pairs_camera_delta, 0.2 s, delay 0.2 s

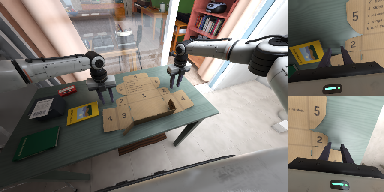R 214 -72 673, 7 64 76, 95 -27 15, 40. L -218 30 583, -7 67 74, 95 -18 25, 40. Base. Head -12 49. Camera 1296, 0 -66 -75

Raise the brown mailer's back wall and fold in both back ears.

R: position x=-2 y=+16 z=+20 rotation rx=-0.5 ry=-1.1 rz=+0.3 | L: position x=+6 y=+17 z=+19 rotation rx=+0.5 ry=+0.6 rz=-0.6 | base forward=+0 left=+0 turn_left=+0.0 | head pan=-0.1 tilt=+0.0
